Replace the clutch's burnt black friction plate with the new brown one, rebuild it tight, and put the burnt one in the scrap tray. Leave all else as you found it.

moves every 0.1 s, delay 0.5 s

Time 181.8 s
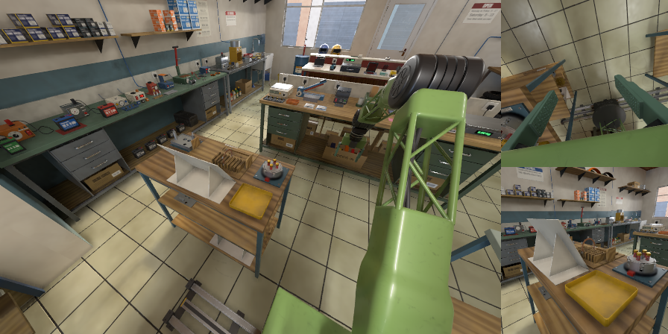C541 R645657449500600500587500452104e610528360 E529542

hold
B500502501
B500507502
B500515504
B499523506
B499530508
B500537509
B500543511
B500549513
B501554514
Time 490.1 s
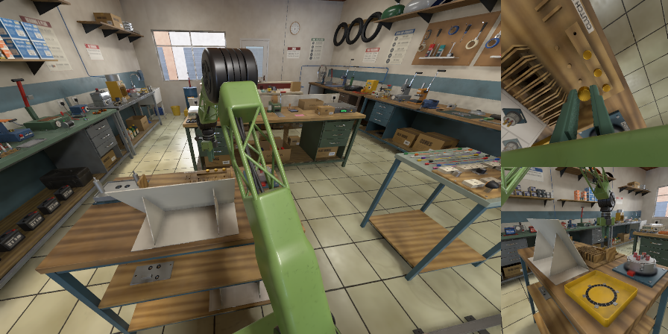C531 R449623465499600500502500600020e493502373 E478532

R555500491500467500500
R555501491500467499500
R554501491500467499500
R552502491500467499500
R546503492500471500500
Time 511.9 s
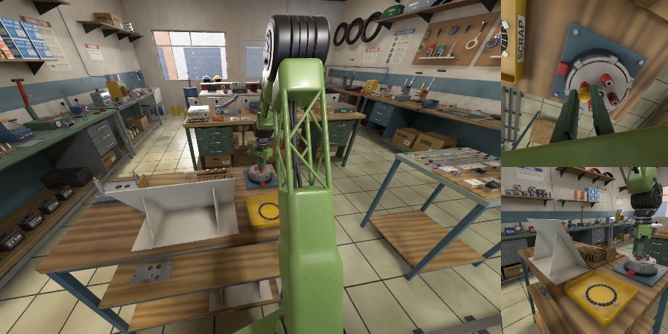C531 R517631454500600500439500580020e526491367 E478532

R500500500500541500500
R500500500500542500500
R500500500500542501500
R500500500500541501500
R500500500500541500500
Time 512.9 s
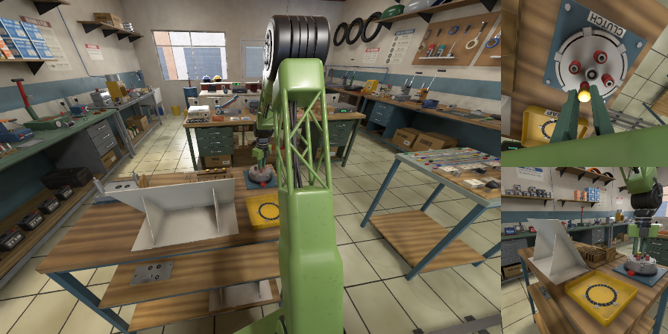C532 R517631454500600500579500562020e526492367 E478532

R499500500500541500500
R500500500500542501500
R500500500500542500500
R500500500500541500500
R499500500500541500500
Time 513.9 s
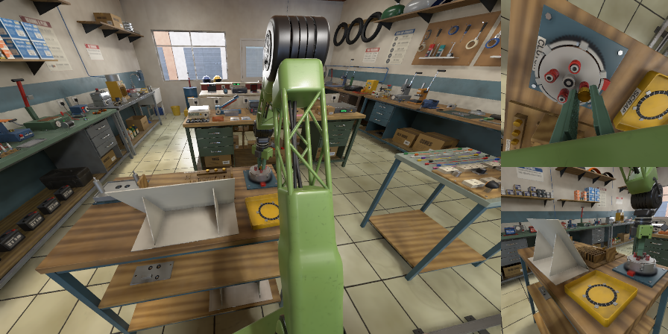C531 R517631454500600500563500422020e526492367 E478532

R500500500500540500500
R500500500500541500500
R500500500500541500500
R500500500500541500500
R500500500500541500500
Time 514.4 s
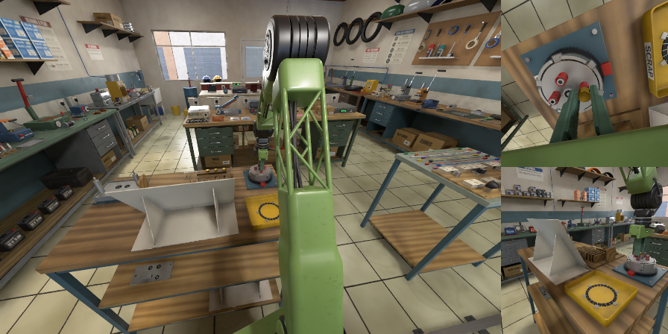C531 R517631454500600500492500400020e526492367 E478532

R500500500500542500500
R500500500500534500500
R500500500500517500500
hold
hold
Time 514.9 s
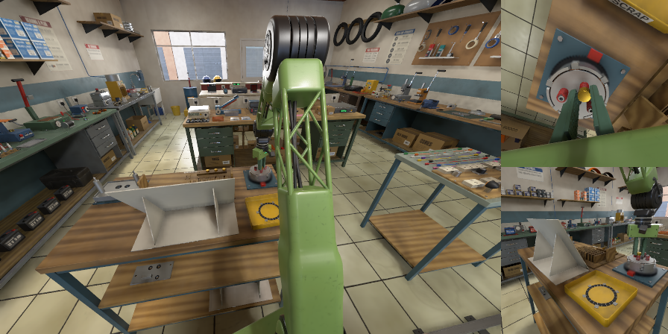C531 R517631454500600500425500434020e526492367 E478532

R500500500500500500510
R500500500500500500508
hold
hold
R500500500500498500500
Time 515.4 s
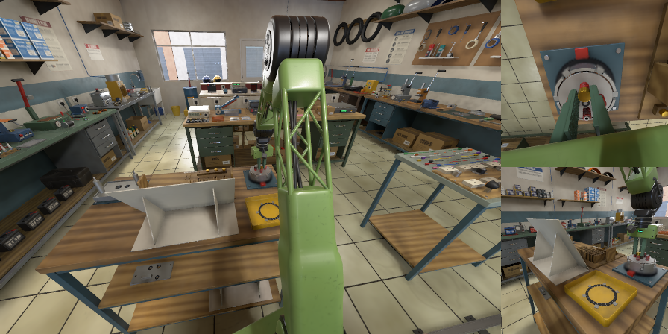C531 R517631454500600500405500467020e526492367 E478532

R500500500500484500500
R500500500500468500500
R500500500500461500500
R500500500501459500500
R500500500501459500500
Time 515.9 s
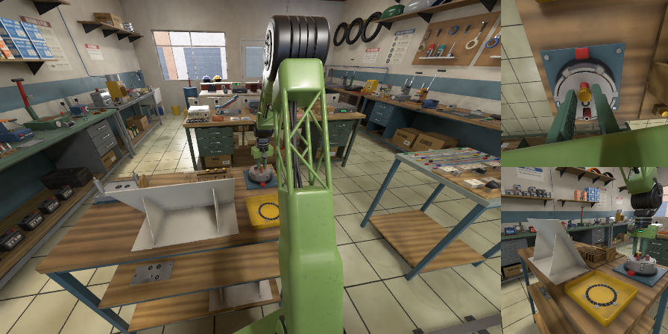C531 R517631454500600500406500467028e526492367 E478532

R500500500500459500500
R499500500499459500500
R500500500500459500500
R500500500500459500500
R500500500500459500500
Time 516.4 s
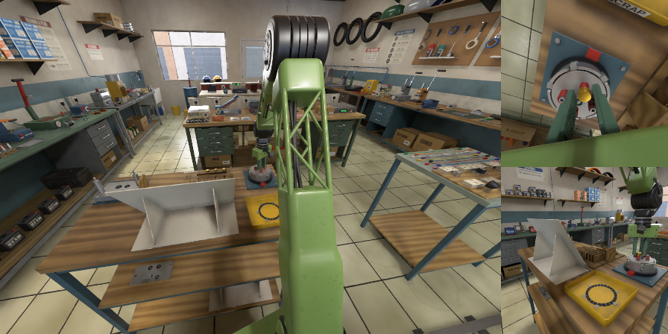C532 R517631454500600501443500418028e526491367 E478532

R500500500500459500500
R500500500500459500500
R500500500500459500500
R500500500500459500500
R500500500500459500500
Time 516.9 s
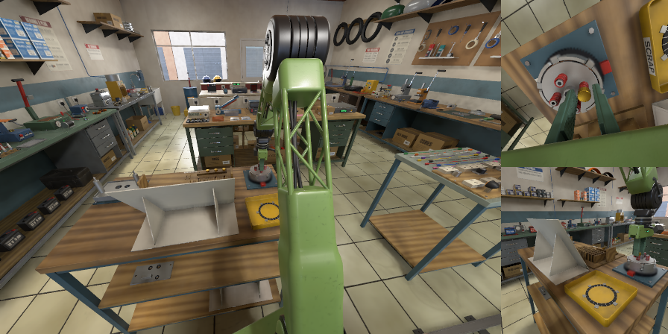C531 R517631454500600500516500401028e526492367 E478532

R500500500500458500500
R500500500500458500500
R500500500500459500500
R500500500500459500500
R500500500500459500500
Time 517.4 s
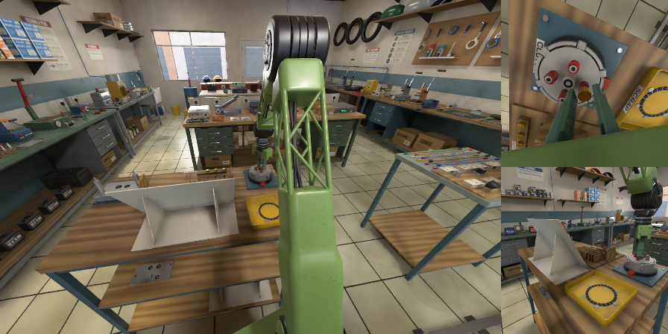C531 R517631454500600500585500447028e526492367 E478532

R500500500500459500500
R500501500500459500500
R500500500500459500500
R500499500500459500500
R500500500500459500500
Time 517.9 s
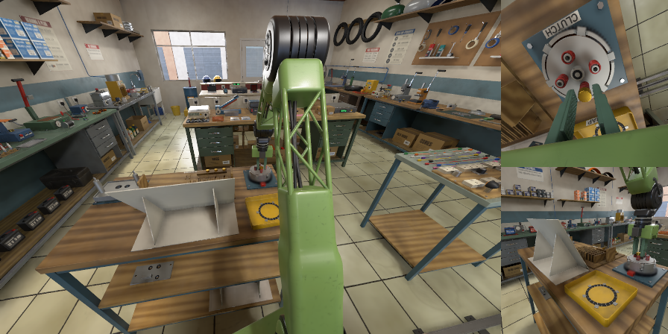C532 R517631454500600500599500515028e526492367 E478532

R500500500500459500500
R500500500500459500500
R500500500500459500500
R500500500501459500500
R500500500501459500500
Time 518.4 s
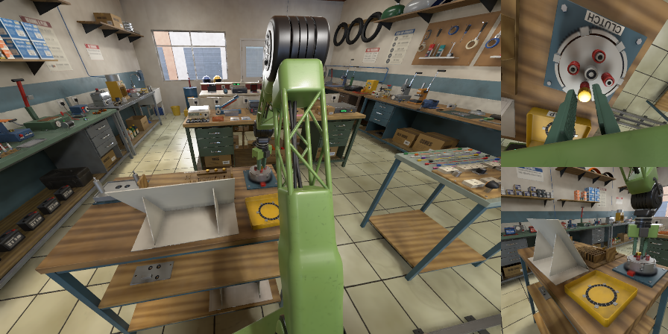C532 R517631454500600500560500580028e526492367 E478532

R500500500500459500500
R500500500500459500500
R500500500500459500500
R500500500500459500500
R500500500500459500500
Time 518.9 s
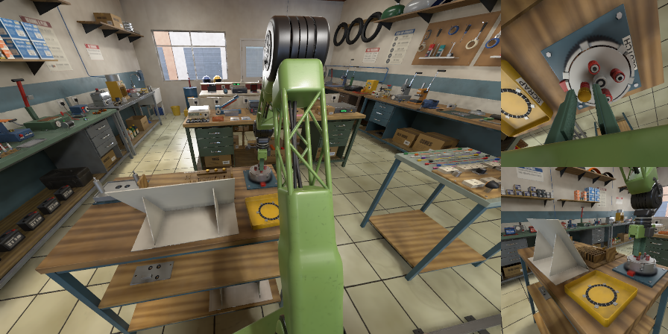C532 R517631454500600500487500599028e526491367 E478532

R500500500500459500500
R500500500500459500500
R500501500500466500500
R500500500500483500500
hold
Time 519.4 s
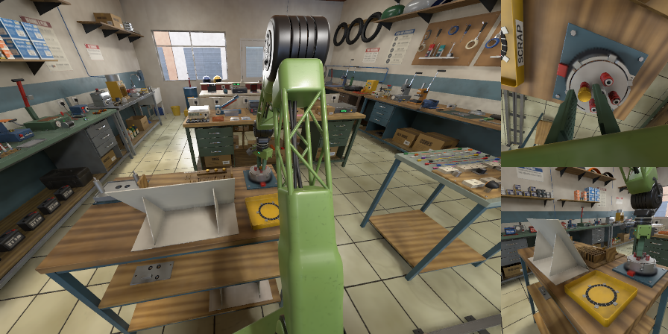C532 R517631454500600500421500562028e526492367 E478532

R500500500500500500500
hold
R500500500500500500472
hold
hold
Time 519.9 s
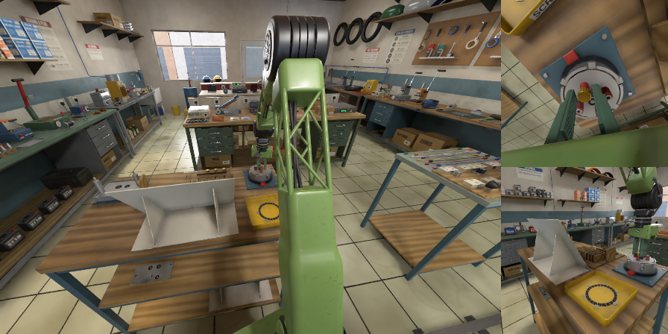C531 R517631454500600500401500512028e526492368 E478532

hold
R500500500500508500500
R500500500500524500500
R500500500500536500500
R500500500500541500500
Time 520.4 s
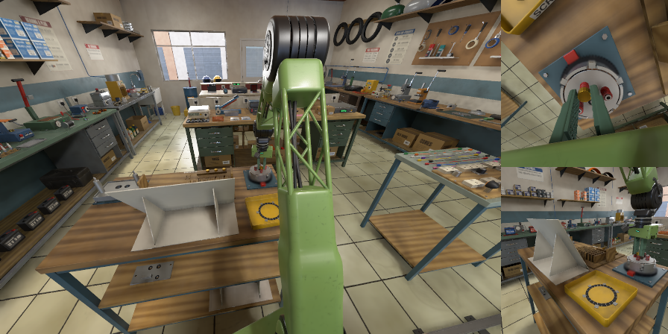C531 R517631454500600500401500512020e526492367 E478532

R500500500500541500500
R500500500500541500500
R500500500500541500500
R500500500500541500500
R500500500500541500500
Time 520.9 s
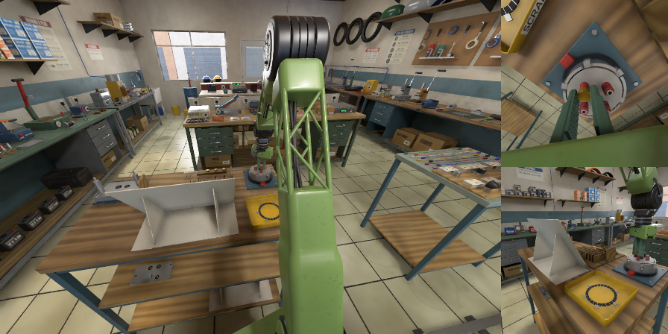C531 R517631454500600500413500549020e526492367 E478532

R500499500499541500500
R500499500499542500500
R500500500500542500500
R500500500500541500500
R500500500500541500500
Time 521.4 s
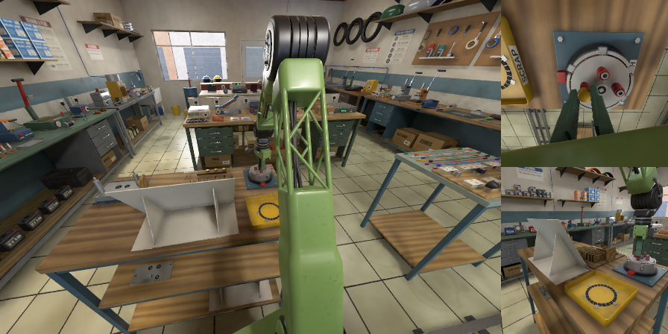C531 R517631454500600500472500596020e526492367 E478532

R500500500500541500500
R500500500500541500500
R500500500500541500500
R500500500500541500500
R500500500500541500500
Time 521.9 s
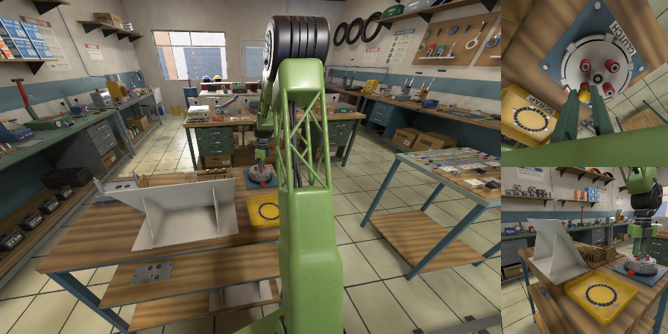C532 R517631454500600500548500588020e526492367 E478532

R500500500500541501500
R500500500500541501500
R500500500500541500500
R499500500500542500500
R499500500500542500500
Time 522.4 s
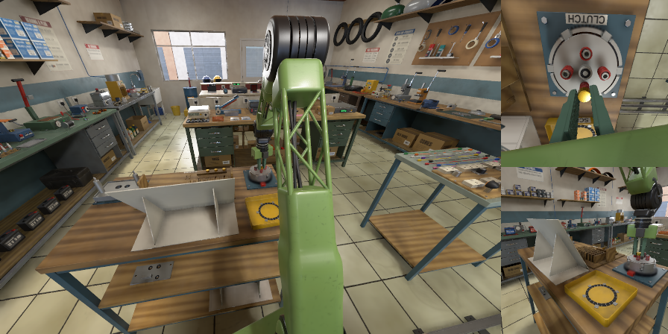C531 R517631454500600500596500529020e526492367 E478532

R500500500500541501500
R500500500500541501500
R500500500500541500500
R499500500500541500500
R500500500500541500500
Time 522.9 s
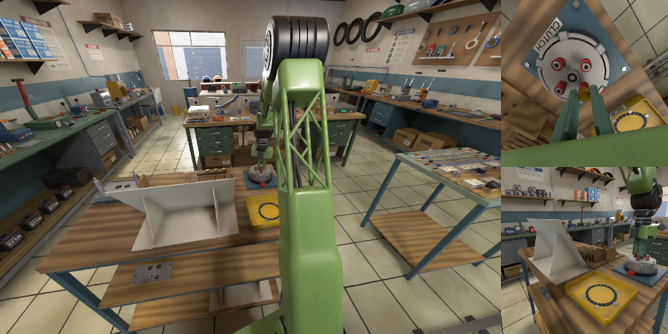C531 R517631454500600500588500453020e526492368 E478532

R500499500500541500500
R500499500501541500500
R500500500501541500500
R500500500500541500500
R500499500500541500500
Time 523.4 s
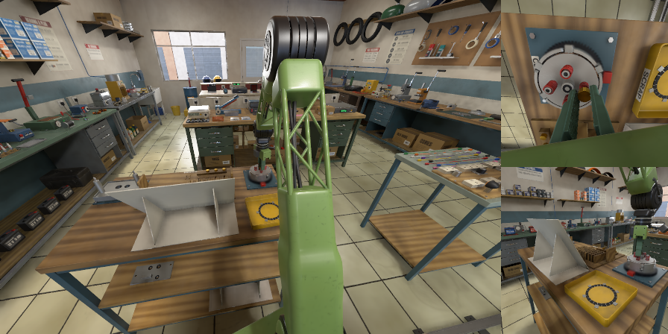C531 R517631454500600500531500405020e526492368 E478532

R500500500500540500500
R500500500500540500500
R500500500500541500500
R500500500501540500500
R500499500500527500500
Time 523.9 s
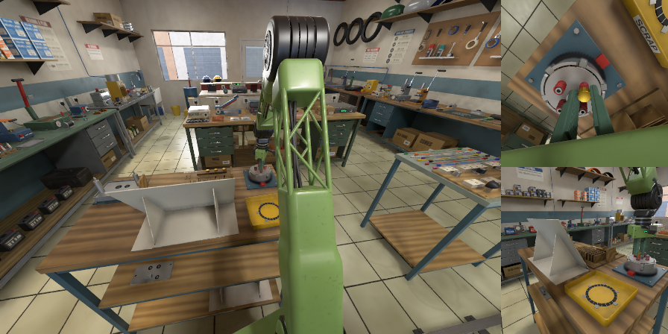C532 R517631454500600500455500410020e526492368 E478532

R500499500500511500500
hold
hold
hold
hold
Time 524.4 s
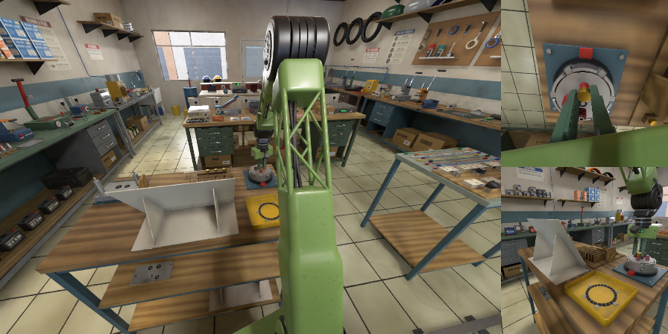C531 R517631454500600500407500464020e526492368 E478532

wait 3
R500499500500500500510
R500499500500500500508
hold
hold
R500500500500493500500
R500500500500478500500
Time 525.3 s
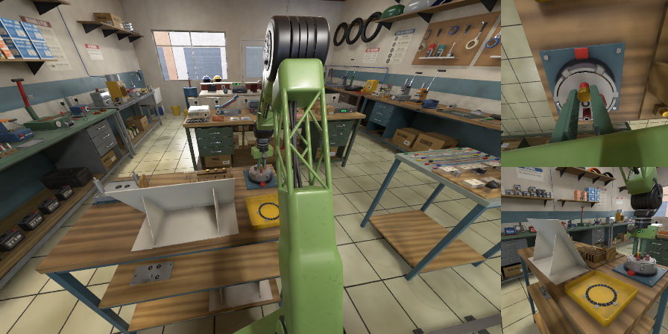C532 R517631454500600500405500468024e526492368 E478532

R500500500500465500500
R500500500500460500500
R500500500500459500500
R500500500500459500500
R500500500500459500500
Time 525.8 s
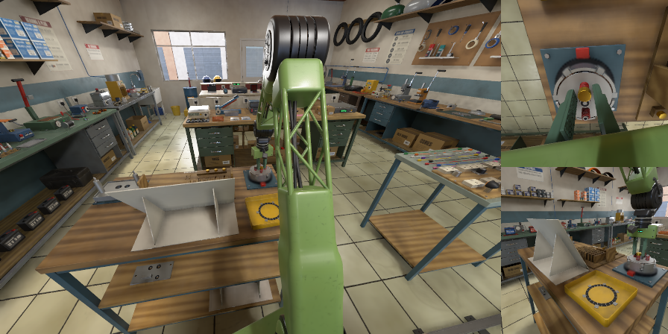C531 R517631454500600500411500454028e526492367 E478532

R500500500500459500500
R500500500500459500500
R500500500500459500500
R500500500500459500500
R500500500500459500500
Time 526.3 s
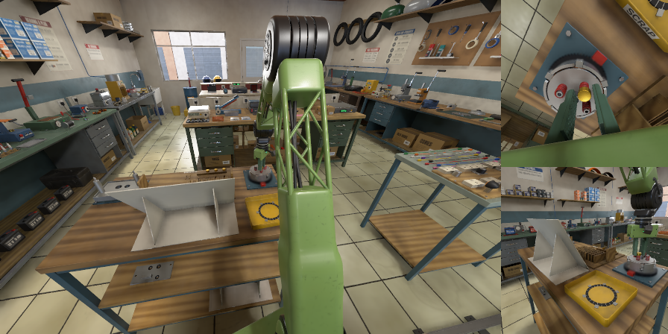C531 R517631454500600500468500405028e526492367 E478532

R500500500500460500500
R500500500500460500500
R500500500500459500500
R500500500500459500500
R500500500500464500500
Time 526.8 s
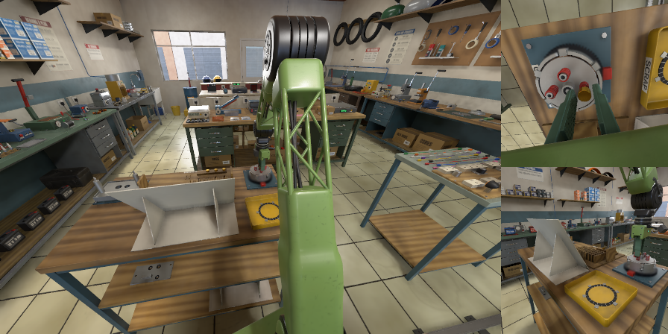C531 R517631454500600500543500410028e526492367 E478532

R500500500500480500500
R500500500500494500500
hold
hold
hold
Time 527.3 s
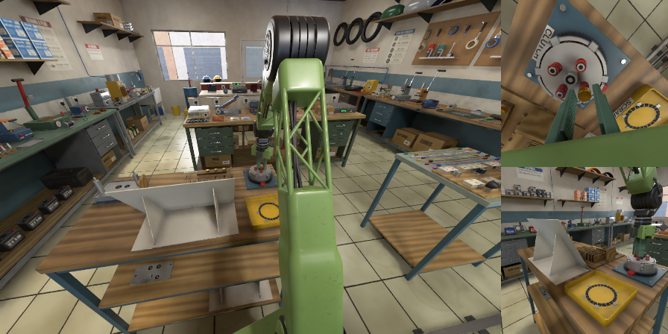C531 R517631454500600500593500463028e526492367 E478532

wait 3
R500501500500500500472
hold
R500500500
hold
R500499500500505500500
R500499500500520500500
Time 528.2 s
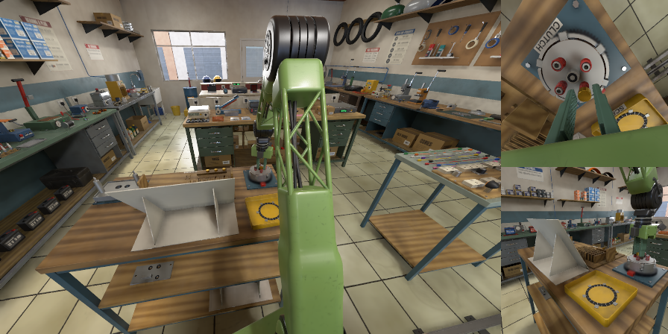C531 R517631454500600500595500468025e526492368 E478532

R500500500500534500500
R500500500500540500500
R500499500500541500500
R500499500500541500500
R500500500500541500500
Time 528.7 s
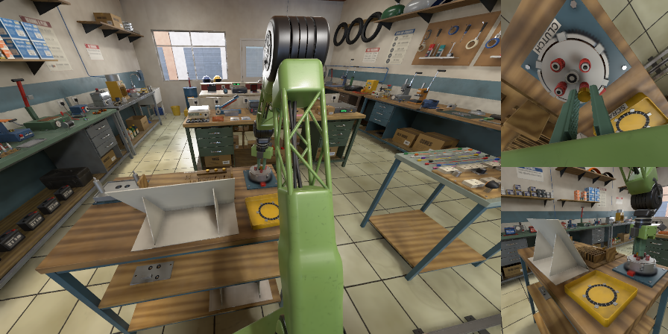C532 R517631454500600500590500456020e526492368 E478532

R500500500500541500500
R500499500500541500500
R500499500500541500500
R500500500500541500500
R500500500500540500500
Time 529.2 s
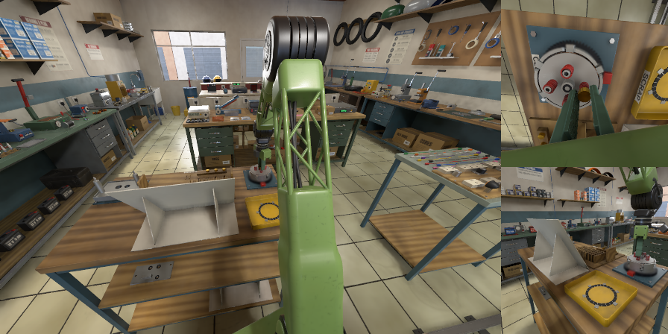C531 R517631454500600500534500406020e526492368 E478532

R500500500500541500500
R500500500500541500500
R500500500500541500500
R500500500500542500500
R500500500501538500500
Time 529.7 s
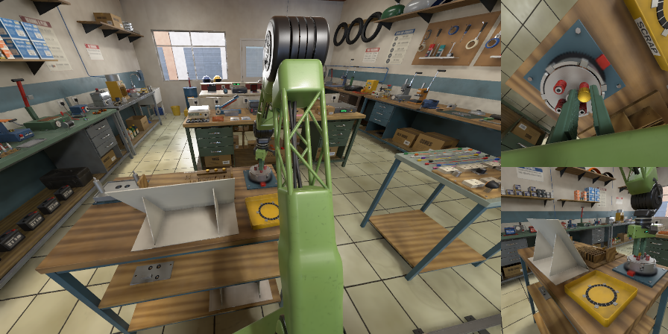C531 R517632454500600500459500409020e526492368 E478532

R500500500501523500500
R500500500500508500500
hold
hold
R500499500500500500510
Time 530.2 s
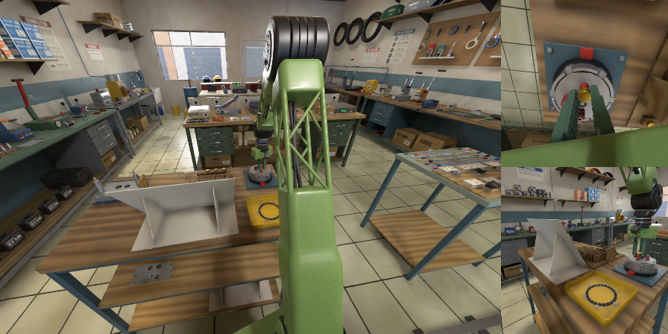C532 R517632454500600500408500461020e526492367 E478532

R500499500500500500508
R500500500
hold
R500498500
R500489500
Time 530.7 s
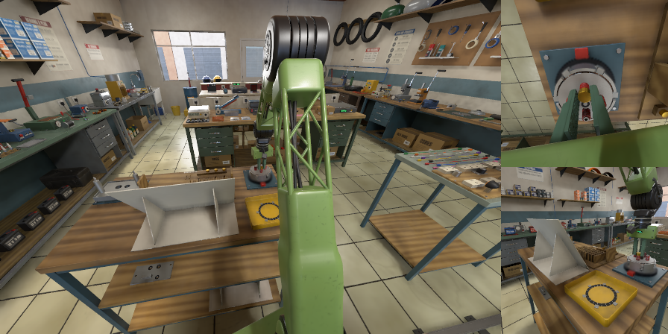C532 R517631454500600500406500467023e526492367 E478532

R497480501500497500500
R490478502500486500500
R481482505500475500500
R472487507500467500500
R465490508500463500500
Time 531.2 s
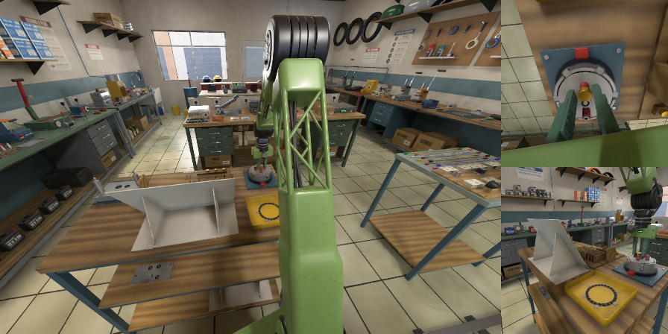C532 R517630454500600500406500467028e526491366 E478532

R462493508500461500500
R462495508500461500500
R462497508500462500500
R462498509500462500500
R462498508500461500500
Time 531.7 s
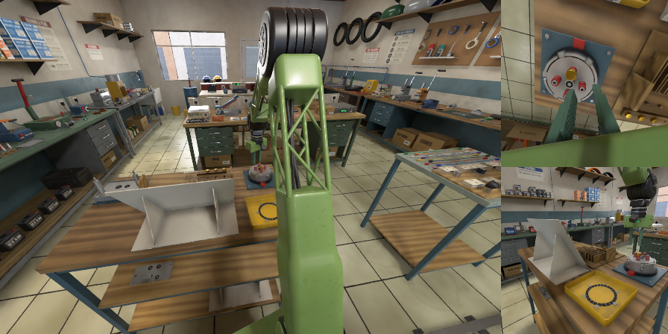C531 R505620456500600500431500427028e521490364 E478532

R462499508500461500500
R461500509500462501500
R462501509500462501500
R462501508500462500500
R462503508500461500500
